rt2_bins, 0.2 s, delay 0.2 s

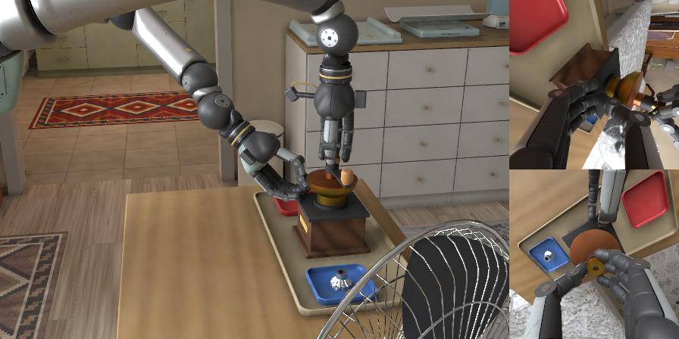R 658 -332 191, 0 0 -100, 67 75 0, 21, tips 0 -17 144, 23 10 144, 0 21 147, -23 10 144. L 621 -267 103, 50 -61 -61, 38 -48 79, 0, tips 0 14 144, 23 -2 146, 0 1 143, -23 -2 146. Base. Camera -12 -1372 663, 40 83 -38, 90 -44 -1

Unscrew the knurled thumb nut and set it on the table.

0 128 128 128 127 128 212 243 128 127 129 128 128 128 128 129 129 128 128 128 128 128 128 128 128 128 249 128 128 128 128 128 128 128 128 128 128 128 128 128 128 128
